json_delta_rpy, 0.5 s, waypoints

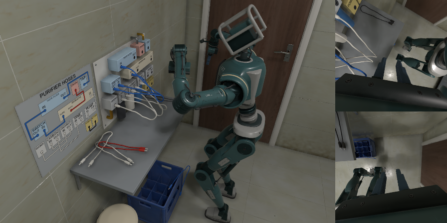R 298 -345 1053, 16 2 -99, 15 -99 0, 28. L 329 182 1140, 9 -33 -94, -97 -25 -1, 28. Base. Camera -77 1354 1763, 31 -77 -56, -92 -38 1

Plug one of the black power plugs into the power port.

{"right": {"position": {"x": 0.1, "y": -0.1, "z": -0.1}}, "left": {"position": {"x": 28.4, "y": -84.8, "z": -28.2}, "rotation": {"roll": -3.9, "pitch": -1.2, "yaw": -33.5}}, "base": {"forward": 0.0, "left": 0.1, "turn_left": 0.0}}
